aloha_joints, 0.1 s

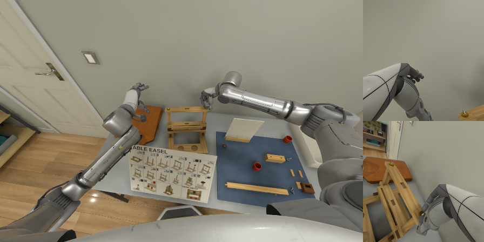R joints 46 53 -57 104 55 -57 34, 666 -210 257, -13 4 -99, 89 45 -10, 4, tips 17 37 123, 19 65 124, 7 48 71, -11 45 63. L joints 18 29 -37 118 -17 -48 69, 652 111 363, 59 -36 -72, -78 -6 -62, 104, tips 9 10 133, 25 -112 135, 6 -113 135, -11 -113 131. Torso joints 883. Base. Camera 131 -9 825, 62 -7 -79, -11 -99 0
[0.307, 0.500, -0.640, 2.054, -0.294, -0.845, 1.196, 1.00, 0.009, 0.010, 0.133, 0.025, -0.112, 0.135, 0.006, -0.113, 0.135, -0.011, -0.113, 0.131, 0.810, 0.933, -0.988, 1.813, 0.961, -0.999, 0.597, 0.04, 0.017, 0.037, 0.123, 0.019, 0.065, 0.124, 0.007, 0.048, 0.071, -0.011, 0.045, 0.063, 0.883, 0.000, 0.000, 0.000]

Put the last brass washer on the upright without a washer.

[0.307, 0.500, -0.640, 2.054, -0.294, -0.845, 1.196, 1.00, 0.009, 0.010, 0.133, 0.025, -0.112, 0.135, 0.007, -0.113, 0.135, -0.011, -0.113, 0.131, 0.811, 0.933, -0.988, 1.813, 0.961, -1.000, 0.597, 0.04, 0.017, 0.036, 0.122, 0.019, 0.066, 0.125, 0.007, 0.048, 0.071, -0.011, 0.045, 0.063, 0.883, 0.000, 0.000, 0.000]
